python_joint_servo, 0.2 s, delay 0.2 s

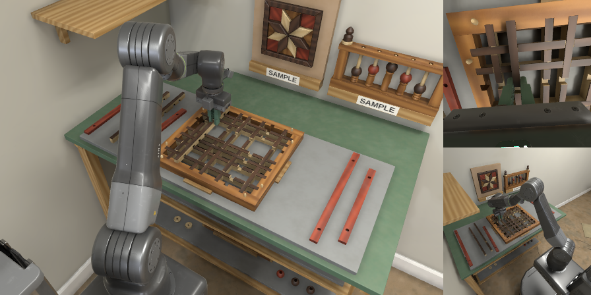R joints -21 46 70 0 63 21, 628 145 879, 1 0 -100, 0 -100 0, 11. Torso joints 395. Base. Camera -165 -384 1661, 61 39 -69, 53 -85 -1
arm.servo_j([-0.363, 0.811, 1.218, -0.005, 1.099, 0.366])
arm.gripper.move(0.011)
torso.move(0.395)
base.move(0.000, 0.000, 0.000)

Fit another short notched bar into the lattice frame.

arm.servo_j([-0.361, 0.832, 1.214, 0.000, 1.093, 0.363])
arm.gripper.move(0.000)
